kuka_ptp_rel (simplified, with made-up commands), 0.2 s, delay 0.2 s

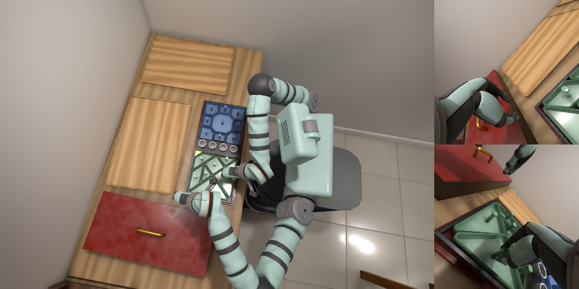R joints 156 21 -93 108 121 -96 150, 410 127 50, 3 -2 -100, 100 -4 3, 2, tips 13 28 104, 13 49 106, 5 37 55. L joints 133 93 -85 118 114 -91 84, 557 251 127, 0 0 -100, -100 0 0, 14, tips 12 -21 105, 13 -58 105, 5 -37 62. Torso joints 74. Base. Camera 452 301 978, 3 -31 -95, -98 -18 3

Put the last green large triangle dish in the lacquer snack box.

R: GRIP(0.5)
L: PTP_REL {A1 -0.03, A2 -0.02, A3 0.00, A4 -0.05, A5 -0.02, A6 0.03, A7 -0.04}
